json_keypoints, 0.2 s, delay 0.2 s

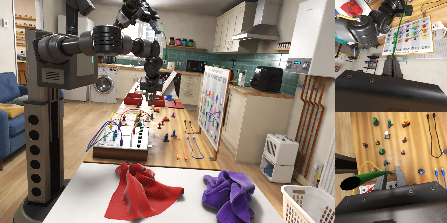R 525 -87 991, -9 49 -87, 98 18 0, 24. L 538 -110 1331, 61 -36 -71, 50 86 0, 2. Base. Camera 711 -1260 1215, -7 97 -23, 99 10 10
{"right": {"points": [535.1, -145.8, 1094.7, 502.9, -90.7, 990.7, 546.5, -82.9, 990.8]}, "left": {"points": [464.8, -67.6, 1416.0, 543.5, -100.7, 1331.0, 532.3, -120.0, 1331.0]}, "base": [0.0, 0.0, 0.000]}

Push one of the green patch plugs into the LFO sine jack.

{"right": {"points": [534.9, -145.6, 1094.7, 502.7, -90.4, 990.8, 546.2, -82.6, 990.8]}, "left": {"points": [464.7, -67.5, 1416.0, 543.0, -101.6, 1331.0, 532.9, -119.0, 1331.1]}}
